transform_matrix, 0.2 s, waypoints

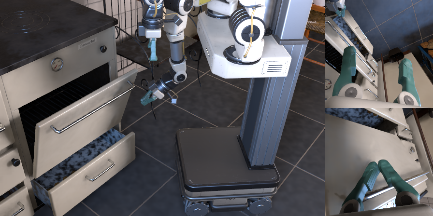R 391 -3 575, 74 7 -67, -9 100 0, 0. L 370 195 924, 0 0 -100, 0 100 0, 72. Camera 448 1291 1525, -8 -79 -61, -100 9 2
right matrix: -0.667 -0.087 0.740 0.391 -0.057 0.996 0.065 -0.003 -0.742 0.001 -0.670 0.575; gripper: 0.000
left matrix: -1.000 -0.001 0.001 0.370 -0.001 1.000 -0.001 0.195 -0.001 -0.001 -1.000 0.924; gripper: 0.072

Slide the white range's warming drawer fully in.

right matrix: -0.667 -0.087 0.740 0.390 -0.057 0.996 0.065 -0.004 -0.742 0.001 -0.670 0.546
left matrix: -1.000 -0.001 0.001 0.370 -0.001 1.000 0.000 0.195 -0.001 0.000 -1.000 0.895
